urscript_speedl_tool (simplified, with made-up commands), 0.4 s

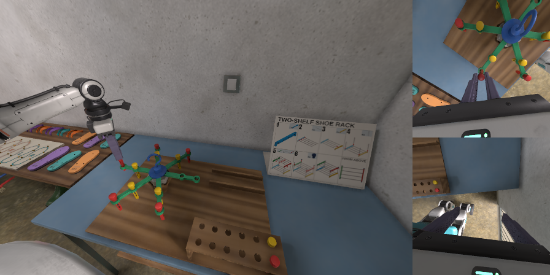R 393 232 -16, 0 100 0, 90 0 -44, 128. L -357 365 428, -1 100 0, 54 0 -84, 20. Base. Camera 552, 0 55 84, 100 0 0

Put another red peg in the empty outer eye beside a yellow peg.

right: speedl(in_tool([0.000, 0.000, 0.000, 0.00, 0.00, 0.00]), a=5)
right: rq_move(0)
left: speedl(in_tool([0.000, 0.001, 0.077, 0.00, 0.00, 0.00]), a=5)
left: rq_move(255)
set_base([0.000, 0.000, 0.000])
